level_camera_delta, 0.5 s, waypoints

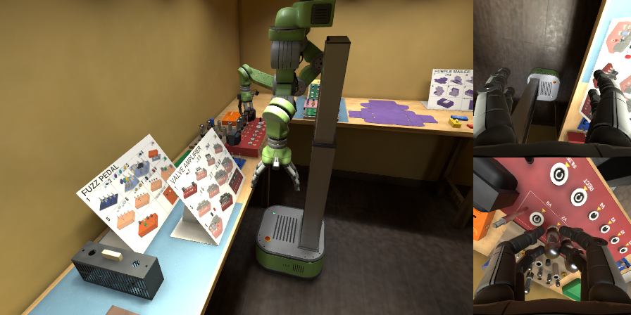R 32 566 1467, -1 100 0, 44 0 -90, 22, tips 18 -19 147, 18 19 147, -18 20 147, -18 -20 147. L 110 519 682, 0 100 0, -98 0 18, 126, tips 18 74 147, 18 -74 147, -18 -74 147, -18 74 147. Base. Camera 722, -2 51 86, 100 4 0

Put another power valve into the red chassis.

R500500500500500500512t500493500i500506500m500496496r500504496 B500500500
